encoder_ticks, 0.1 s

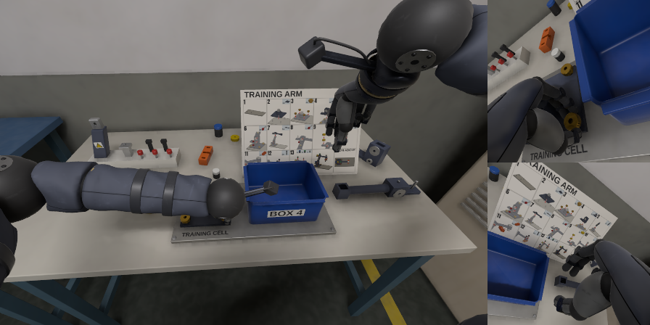R joints 132 65 -97 127 85 -101 83, 430 -280 292, 0 0 -100, 90 -43 0, 38, tips 15 20 124, 23 73 125, 6 73 125, -10 40 66, -21 39 59. L joints 92 9 -104 108 52 -87 109, 479 -47 40, 0 0 -100, -100 -9 0, 20, tips 15 -28 124, 24 -62 125, 7 -63 125, -10 -41 57, -22 -41 52. Torso joints 559. Base. Head -13 40. Camera 133 -20 520, 74 -18 -64, -23 -97 0
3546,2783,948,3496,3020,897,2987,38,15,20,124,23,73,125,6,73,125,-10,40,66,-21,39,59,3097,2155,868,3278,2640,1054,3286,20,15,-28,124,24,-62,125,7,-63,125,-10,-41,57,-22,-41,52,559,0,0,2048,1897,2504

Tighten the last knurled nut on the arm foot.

3542,2787,944,3504,3014,900,2991,38,15,20,124,23,74,125,6,73,125,-10,40,66,-22,40,59,3111,2237,841,3322,2602,1256,3054,5,16,-44,119,22,-53,123,6,-56,122,-10,-42,56,-21,-41,51,564,0,0,2048,1898,2504
